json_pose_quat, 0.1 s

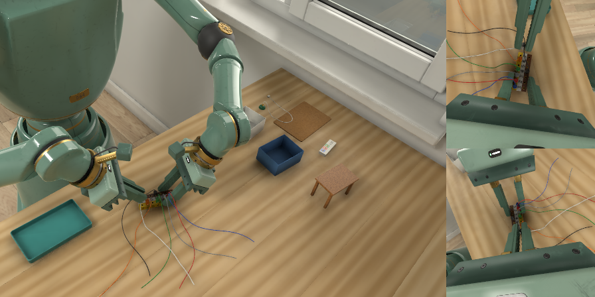R 539 -119 51, 30 58 -76, 89 -46 -1, 6. L 560 -60 17, -28 -51 -81, -88 48 0, 29. Camera 938 -432 712, -40 58 -71, 75 65 12
{"right": {"position": [0.539, -0.119, 0.051], "rotation": [0.182, -0.803, -0.485, -0.295], "gripper": 0.006}, "left": {"position": [0.560, -0.060, 0.017], "rotation": [0.262, 0.488, -0.818, 0.155], "gripper": 0.029}}

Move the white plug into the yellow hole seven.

{"right": {"position": [0.542, -0.116, 0.041], "rotation": [0.182, -0.804, -0.485, -0.294], "gripper": 0.000}, "left": {"position": [0.559, -0.059, 0.008], "rotation": [0.260, 0.489, -0.819, 0.150], "gripper": 0.001}}
